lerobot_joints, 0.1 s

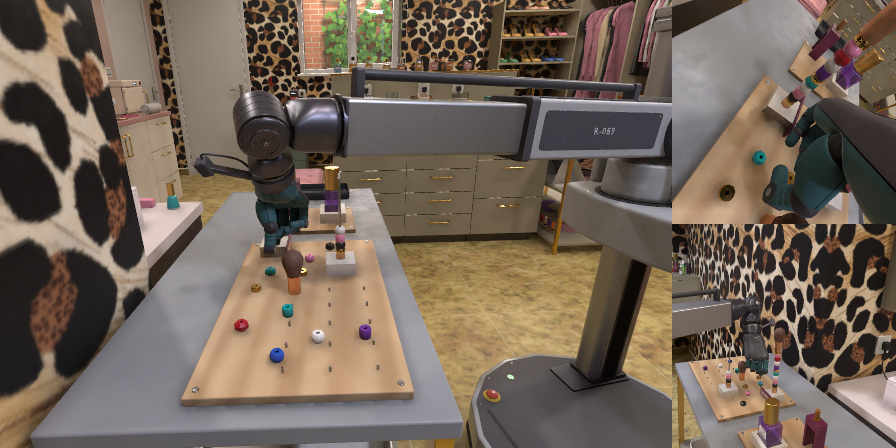R joints -6 94 266 -28 -104 107, 781 -7 47, 3 13 -99, -27 -95 -14, 10, tips 17 27 104, 17 69 105, 6 36 87, -9 31 78, -18 32 70. Torso joints 525. Base. Camera 808 599 316, -20 -91 -35, -98 22 -2
{"j1.pos": -5.8, "j2.pos": 93.7, "j3.pos": 265.6, "j4.pos": -27.6, "j5.pos": -103.7, "j6.pos": 107.2, "grip.pos": 11, "thumb_x.pos": 17.0, "thumb_y.pos": 27.5, "thumb_z.pos": 103.8, "index_x.pos": 17.4, "index_y.pos": 68.5, "index_z.pos": 105.4, "middle_x.pos": 6.1, "middle_y.pos": 36.4, "middle_z.pos": 86.5, "ring_x.pos": -8.7, "ring_y.pos": 31.1, "ring_z.pos": 78.4, "little_x.pos": -18.2, "little_y.pos": 32.2, "little_z.pos": 69.9, "t1.pos": 524.6, "forward.pos": 0.0, "left.pos": 0.0, "turn_left.pos": 0.0}

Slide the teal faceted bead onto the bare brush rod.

{"j1.pos": -5.8, "j2.pos": 92.1, "j3.pos": 262.3, "j4.pos": -27.5, "j5.pos": -102.2, "j6.pos": 108.0, "grip.pos": 10, "thumb_x.pos": 17.0, "thumb_y.pos": 27.5, "thumb_z.pos": 103.8, "index_x.pos": 17.2, "index_y.pos": 68.3, "index_z.pos": 105.8, "middle_x.pos": 6.1, "middle_y.pos": 36.7, "middle_z.pos": 86.8, "ring_x.pos": -8.7, "ring_y.pos": 31.2, "ring_z.pos": 77.5, "little_x.pos": -18.0, "little_y.pos": 32.3, "little_z.pos": 69.8, "t1.pos": 524.7, "forward.pos": 0.0, "left.pos": 0.0, "turn_left.pos": 0.0}
